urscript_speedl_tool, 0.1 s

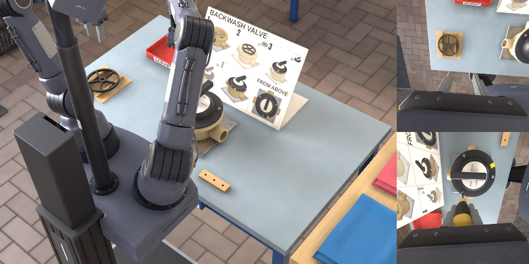R -111 1280 1539, 0 100 -1, -55 -1 -84, 29. L -408 1232 1617, 0 100 0, 76 0 -65, 46. Base. Camera 1540, -4 73 68, 100 5 0

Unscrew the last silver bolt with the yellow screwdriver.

speedl(in_tool([-0.002, 0.000, 0.020, 0.00, 0.00, 0.00]), a=5) # right
rq_move(255) # right
speedl(in_tool([0.000, 0.000, 0.000, 0.00, 0.00, 0.00]), a=5) # left
rq_move(147) # left
set_base([0.000, 0.000, 0.00])
